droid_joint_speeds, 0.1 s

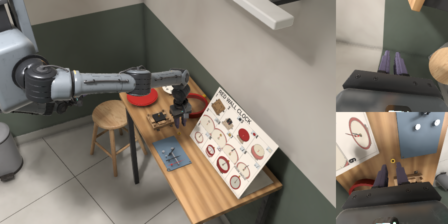R joints 75 21 -112 40 -62 10 40, 611 -300 75, 0 0 -100, -97 26 -1, 26. L joints -23 -6 8 82 -1 32 87, 430 281 41, 99 16 0, 0 0 -100, 16. Torso joints 587. Base. Camera -219 -1203 1279, 47 57 -68, 77 -64 0

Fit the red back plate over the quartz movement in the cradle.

[0.08, 0.06, 0.05, 0.11, -0.08, -0.04, 0.02, 0.73, 0.01, 0.00, 0.00, 0.00, 0.00, 0.00, 0.00, 0.83, 0.000, 0.000, 0.000, 0.00]
